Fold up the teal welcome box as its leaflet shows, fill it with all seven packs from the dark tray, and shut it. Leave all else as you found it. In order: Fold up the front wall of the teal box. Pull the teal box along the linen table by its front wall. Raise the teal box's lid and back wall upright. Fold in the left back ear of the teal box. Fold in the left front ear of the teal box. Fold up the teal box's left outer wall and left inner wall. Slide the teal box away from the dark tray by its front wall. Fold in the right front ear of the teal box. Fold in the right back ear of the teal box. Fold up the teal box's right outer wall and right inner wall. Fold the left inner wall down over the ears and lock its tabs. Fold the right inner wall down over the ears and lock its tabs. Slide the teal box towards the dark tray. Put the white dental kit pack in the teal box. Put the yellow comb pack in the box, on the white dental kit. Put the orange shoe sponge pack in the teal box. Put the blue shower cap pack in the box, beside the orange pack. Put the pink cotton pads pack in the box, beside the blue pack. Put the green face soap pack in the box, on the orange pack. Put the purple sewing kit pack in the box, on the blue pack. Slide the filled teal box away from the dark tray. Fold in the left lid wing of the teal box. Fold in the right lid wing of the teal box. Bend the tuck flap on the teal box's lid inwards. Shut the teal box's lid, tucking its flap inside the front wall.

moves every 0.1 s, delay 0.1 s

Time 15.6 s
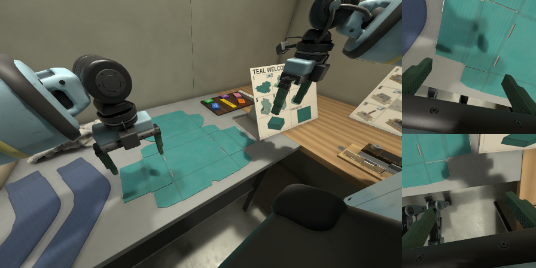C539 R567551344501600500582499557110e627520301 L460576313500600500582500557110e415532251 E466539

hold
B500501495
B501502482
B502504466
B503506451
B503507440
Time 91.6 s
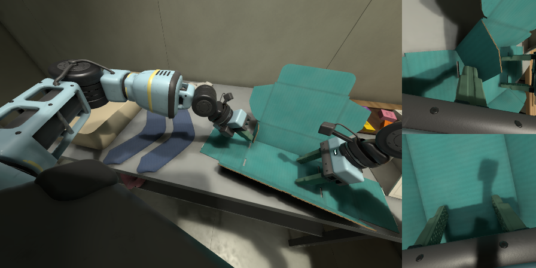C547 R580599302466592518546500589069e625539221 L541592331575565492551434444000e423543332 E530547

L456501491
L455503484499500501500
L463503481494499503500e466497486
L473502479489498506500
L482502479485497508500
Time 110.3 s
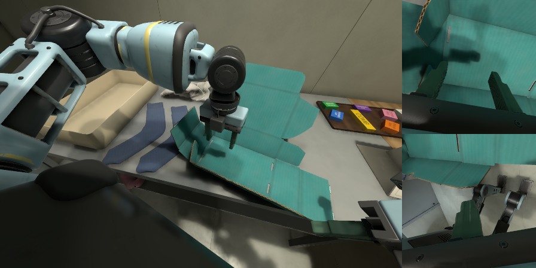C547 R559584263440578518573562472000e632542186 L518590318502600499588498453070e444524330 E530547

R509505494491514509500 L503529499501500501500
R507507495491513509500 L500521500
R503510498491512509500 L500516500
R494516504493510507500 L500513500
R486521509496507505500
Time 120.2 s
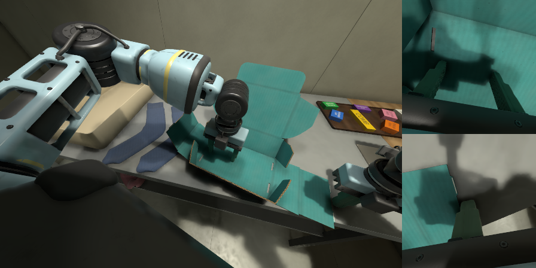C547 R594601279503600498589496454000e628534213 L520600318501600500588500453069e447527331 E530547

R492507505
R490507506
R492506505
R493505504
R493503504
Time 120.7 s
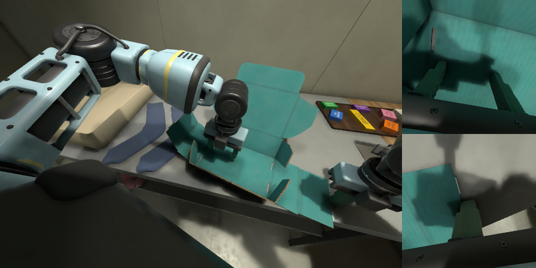C547 R593601280505600498588495454000e627534216 L520600319501600501588500453069e446527332 E530547

R493500504
R492493505502499504500
R490486505503499506500
R487482507505499511500e504496490
R486483508507499515500e506500485
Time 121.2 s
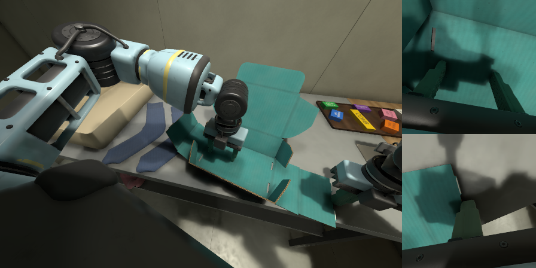C547 R592597280501600500589499454000e627533213 L520600318501600500588500453069e446527331 E530547

R484488508509499517500e506505483
R483494509509499518500e506509483
R481498510509499519500
R486499509508500516500
R488491507506500512500
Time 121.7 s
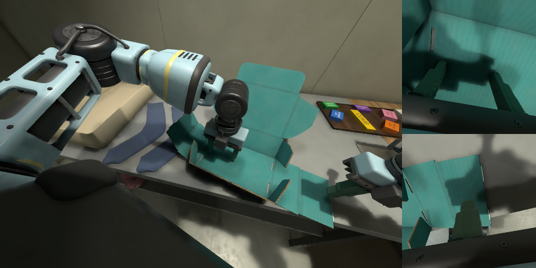C547 R585592283475596513585528456000e630536206 L520600318501600500588499453069e447527331 E530547

R487484507503500507500
R485480509
R482479511500500500500
R478480513498500497500
R476482514497500494500
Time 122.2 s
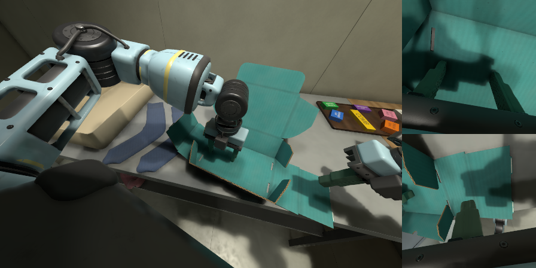C547 R576583288465592518582540458000e628534211 L520600318501600500588500453069e447527331 E530547

R473485515496500492500e483477535
R471489516495500490500e477474540
R470495516494500489500
R470501516493500488500
R471506516493500488500
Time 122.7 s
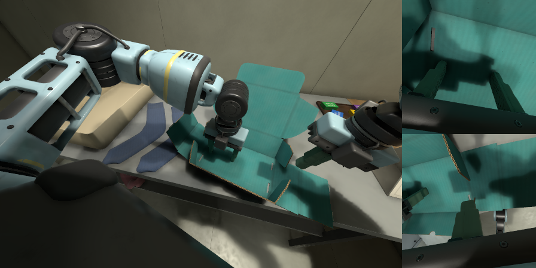C547 R562576295480597511586523455000e619524228 L520600318501600500588500453069e447527331 E530547

R474510515494500488500
R480512512495500490500
R486511508496500493500
R493507504
R498502502500500499500
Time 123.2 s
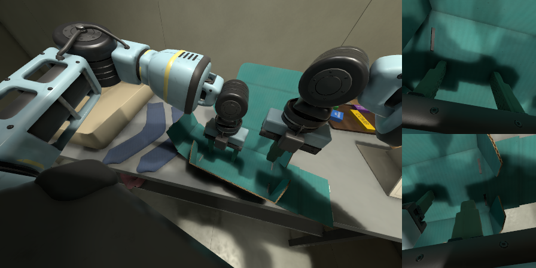C547 R549581302500600500589500454000e602520247 L520600318501600500588500453069e447527331 E530547

R501501501
hold
hold
hold
R508495498
R517489493e510491487
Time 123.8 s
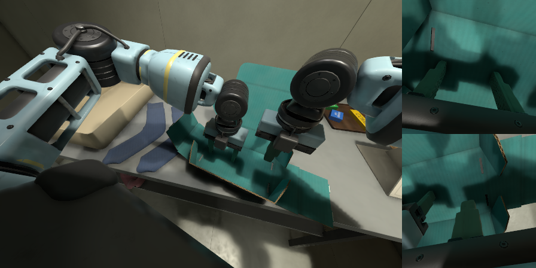C547 R549581302500600500589500454000e603520246 L520600318501600500588499453069e447527331 E530547

R526482489
R532478485
R538483482
R543489480
R545499479e524502465
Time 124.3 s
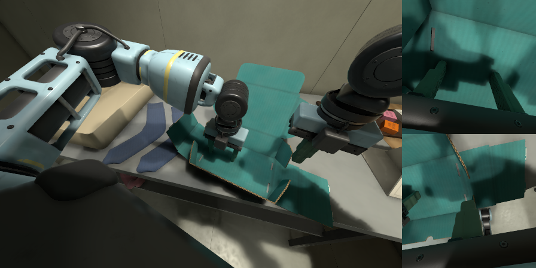C547 R565572294500600501589500454000e615517231 L520600318501600500588499453069e447527331 E530547

R545505479
R544509480
R543512481
R537523483499500499500
R528534487499500498500e511516481
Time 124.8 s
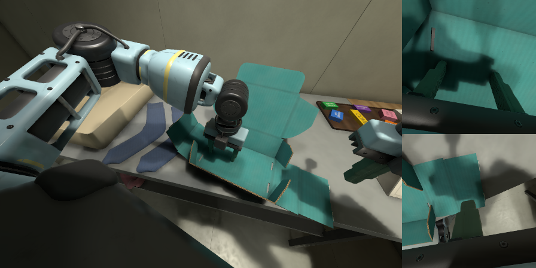C547 R588575282500600500589501454000e626523213 L520600318501600500588499453069e447527331 E530547

R518541493499500498500e507515490
R510541497499500498500e504515498
R505532499e501511503
R503521500500500499500e501507501
R502510501
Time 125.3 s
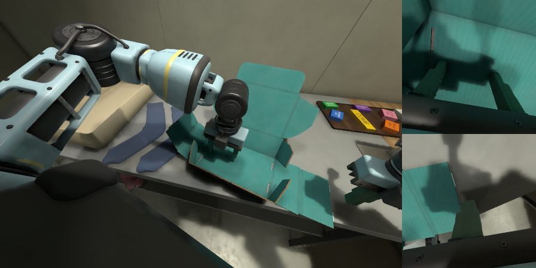C547 R595594278503600499589497454000e628530211 L520600318501600500588500453069e447527331 E530547

R501504501
hold
hold
R498508503
R496516504
R497518504499500500500
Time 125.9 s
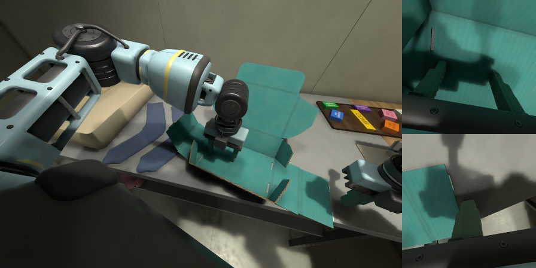C547 R595597279503600499589497454000e628532212 L520600318501600500588500453069e447527331 E530547

R498515503
R496510504
R494509505
R492509505
R490509506
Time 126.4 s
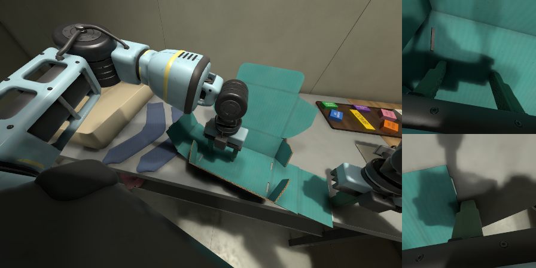C547 R594601280504600498589495454000e627533215 L520600319501600501588500453069e446527332 E530547

R491508506
R492507505
R494505504
R494502504
R493496505502499503500
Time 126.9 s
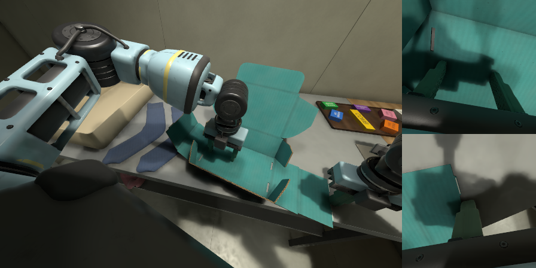C547 R593601280505600497589494454000e626533216 L520600319501600501588500453069e446527332 E530547

R492488505503499506500
R489482507505500510500
R486481508507500513500
R485486509508499516500e505503485
R483492509509499518500e505505484
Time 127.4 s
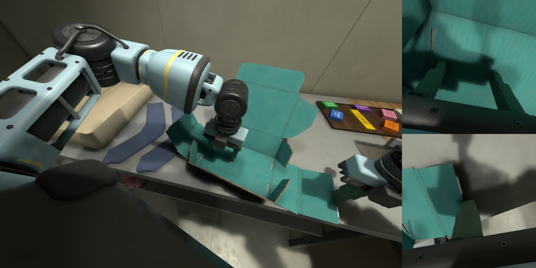C547 R589593282488599506588513455000e628533210 L520600319501600501588500453069e446527331 E530547

R486497509509500517500e506510484
R489497507508500516500
R489492507506500512500
R487485509504500508500
R484481509
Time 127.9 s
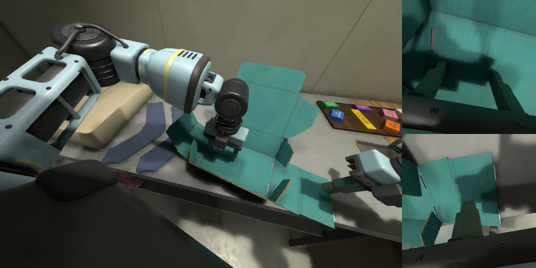C547 R581588286465592518582540458000e630536205 L520600318501600500588500453069e446527331 E530547

R482479510
R479479512499500497500
R476481514497500495500
R472485515495500492500
R470489516494500490500e477476541
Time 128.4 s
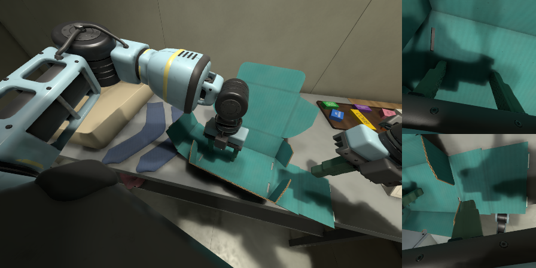C547 R571578291469594516583535457000e627530214 L520600318501600500588500453069e446527331 E530547

R469494517494500488500e472474542
R470500517494500488500
R471506516494500488500
R473511515494500488500
R479511512495500490500
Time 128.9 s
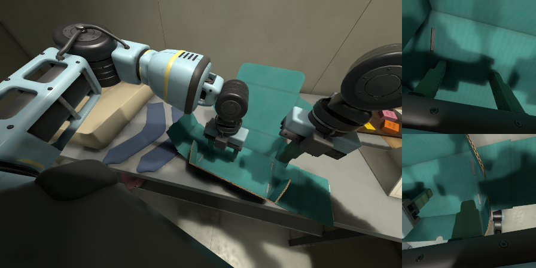C547 R554578300491599505589510455000e611520237 L520600318501600500588500453069e447527331 E530547

R486510508496500493500
R494507504498500496500
R499503502
hold
hold
R508495498
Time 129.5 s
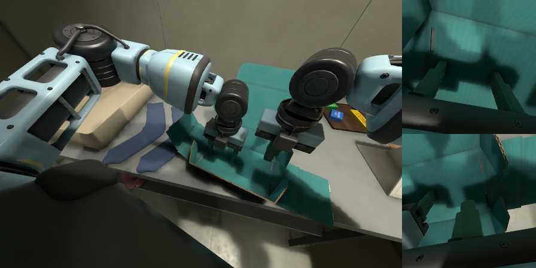C547 R549581303500600500589500454000e601519247 L520600318501600500588500453069e447527331 E530547

R516489493
R526482488e516489479
R533479485
R539482482
R543490481
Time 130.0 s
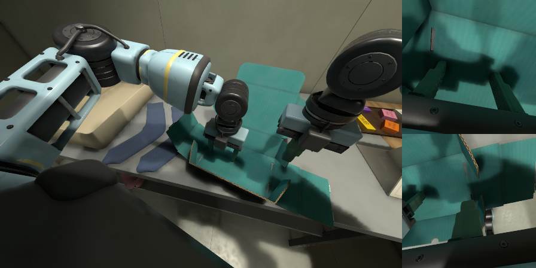C547 R561572296500600500589500454000e611515235 L520600318501600500588499453069e447527331 E530547

R545499480e525503465
R545505479e523506465
R545509479e522509464
R543512480
R536522484499500499500
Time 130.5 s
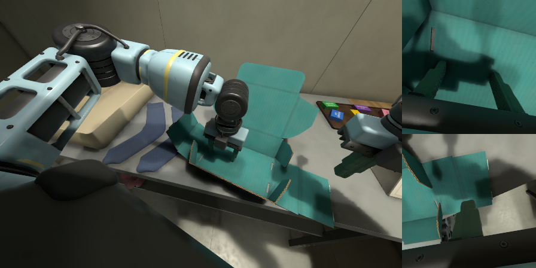C547 R584573284500600500589501454000e623519216 L520600318501600500588499453069e447527331 E530547

R527534488499500498500
R517541493499500498500
R510541497499500498500e504513498
R505532499e501508502
R503521500e501509502
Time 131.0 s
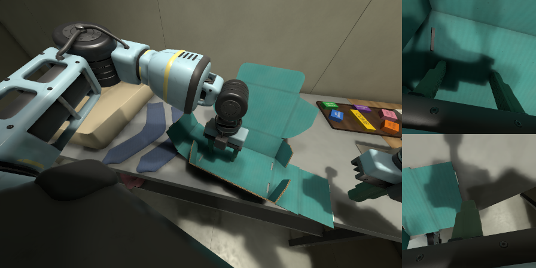C547 R595592279502600499589497455000e627527211 L520600318501600500588500453069e447527331 E530547

R502511501e501507501
R501504501e500500500
Re500500500
hold
hold
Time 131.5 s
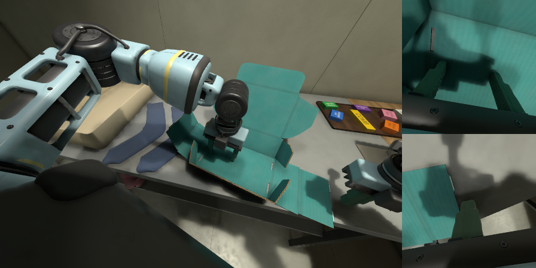C547 R595596279503600499589497455000e628529211 L520600318501600500588500453069e447527331 E530547

R499508502
R497515503
R496518503
R497515503
R496511503
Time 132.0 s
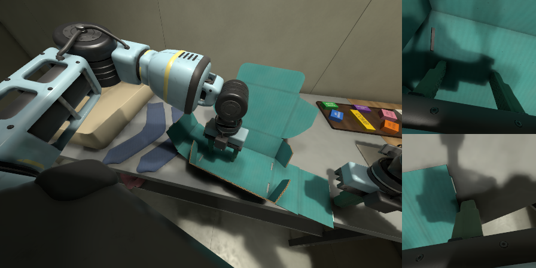C547 R594601279503600499589497455000e627532213 L520600318501600500588500453069e447527331 E530547

R494508504500501500500
R490508506
R487508508
R489507507
R491506506
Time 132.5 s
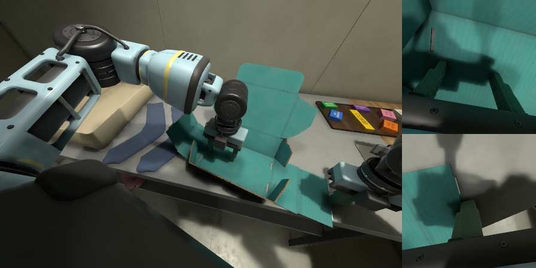C547 R593601281505600498588494454000e626532217 L520600319501600501588500453069e446527332 E530547

R491504506
R490502506
R489495507502499504500e499496501
R488488507503499507500e500495497
R487482508506499511500e503498490
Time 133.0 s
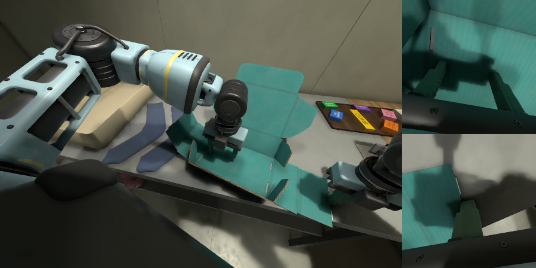C547 R592600281504600498589496454000e626531216 L520601319501600500588499453069e446528332 E530547

R487483508507499514500e506502484
R486486508509499517500
R486492508509499518500
R484497509509499518500
R482500510509499518500
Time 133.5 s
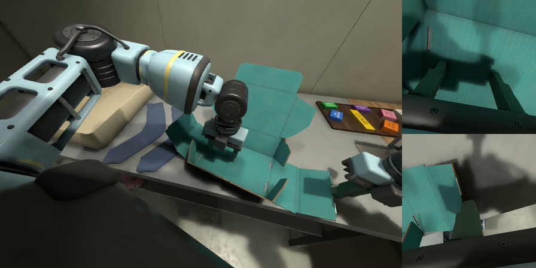C547 R588592283482598510587521455000e629532208 L520601319501600501588500453069e446527332 E530547

R483495509506500513500
R485485509503500507500
R483480510
R481479511500500500500e494485515
R477479513499500497500
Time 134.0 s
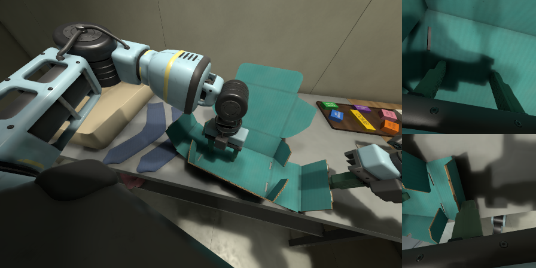C547 R578585288465592518581540458000e629533208 L520600318501600501588500453069e447527331 E530547

R474481514497500495500
R471485515495499493500
R469490516494499490500
R468495516494500488500
R468500516494500488500e467480543
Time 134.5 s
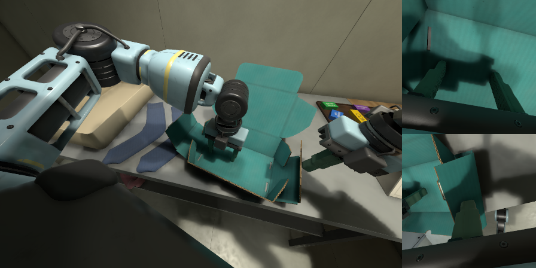C547 R564576295477597512586526456000e619522228 L520600318501600500588500453069e447527331 E530547

R470507515493500488500e464482541
R472511514493500488500
R479515511494500490500
R486515507495500492500
R494513502
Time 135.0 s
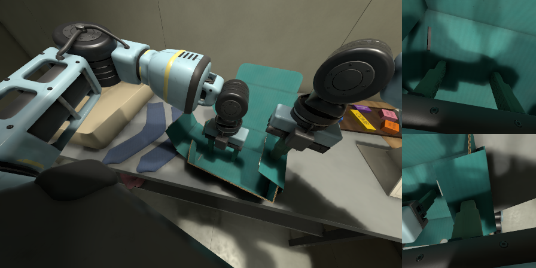C547 R550578303497600502589504454000e602516245 L520600318501600501588500453069e447527331 E530547

R499510500498499498500
R502509498
hold
R504507497
R510502494
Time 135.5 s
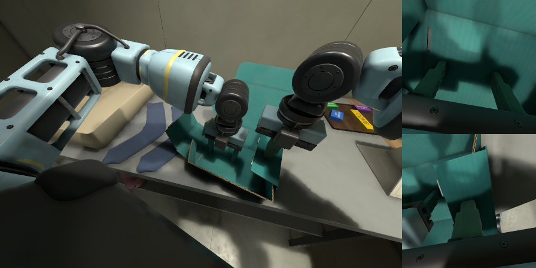C547 R548579303499600502589502454000e601516246 L520600318501600501588499453069e447527331 E530547

R519496490
R528491485498500499500
R534488483e521493474
R538491482e523496471
R539496482e523501471
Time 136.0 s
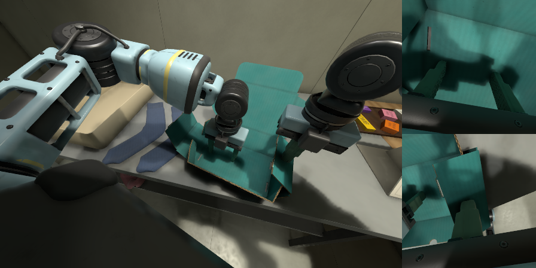C547 R561574297500600501589501454000e610514235 L520600318501600500588499453069e447527331 E530547

R538495483e521500470
R533489485500499500540 L499512499
R522483490500495500540 L499503499
R511482496500491500540 L499490500
R501488501500487500540 L498471500
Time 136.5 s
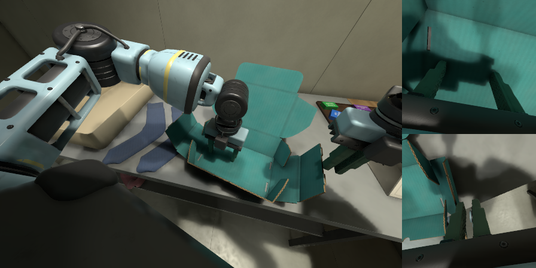C547 R576568288499600501591501459026e618514223 L519600318500600500588500453070e446526331 E530547

R495495502501484500540 L497455500500500500490
R493499503501482500540 L496450501e491474493
R493500504501482500540 L494450503
R493501504501482500534 L487452508501500500500
R492501504501482500500e497500505 L478457513502500499500
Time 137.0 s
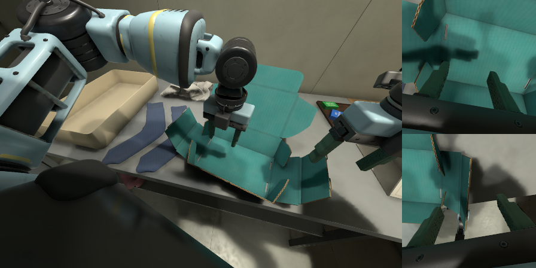C547 R574566289499600502599501485091e617515225 L518578319500600500588500453060e442517328 E530547

R492500504501482501500 L468472520506500497500
R492499504501482501500 L461486526510500495500e453509498
R493500504500483500500 L458495530512500494500
R493501504500483500500 L458498532512499494500
R493502503501482500500 L458499531512499494500
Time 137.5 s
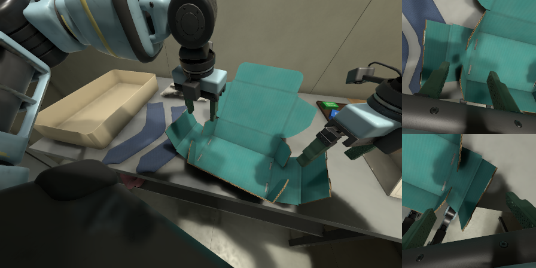C547 R570566292497600502597502522110e615516228 L498565332509598516588500453060e414518325 E530547

R493501503502482501500 L458499530513500494500e449525486
R493501504501483501500 L458500530513500494500
R493503505501483500500 L460504531512499494500
R494505505501482500500 L470518527510499495500
R494505504501482501500e499503503 L482534521507500497500
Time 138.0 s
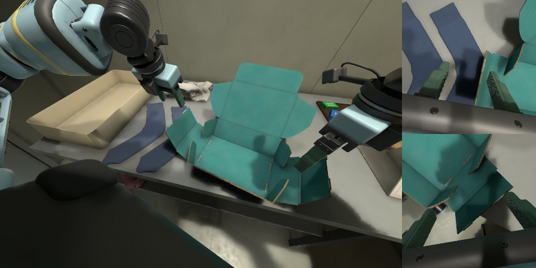C547 R566567294496600503586502550110e615518231 L478565347519591536589500454060e393529317 E530547

R495507504502482501500 L493543515
R495508505502482500497 L500543510501500499500
R495509505502483500500 L502533506
R496508505502483500500 L502522504e503502501
R495509505501483501500 L501511502
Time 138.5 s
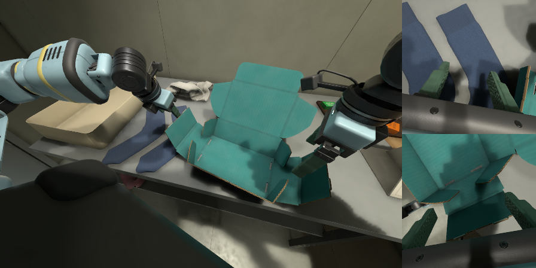C547 R563570296494600504564501576107e614521234 L474585354522588542589500454060e387538314 E530547

R496508505501484501500
R497506503501490500500
R499502501501496500500
hold
hold
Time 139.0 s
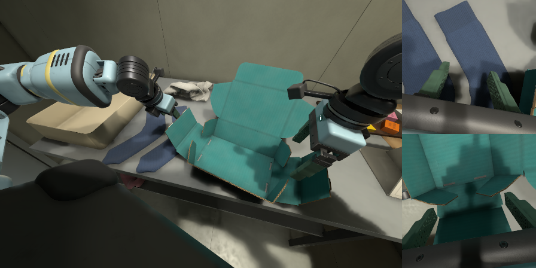C547 R562574298492600504546500589107e614525236 L474588355522588542589500454060e387538314 E530547

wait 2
R500499499
hold
R499499499
hold
R500500500
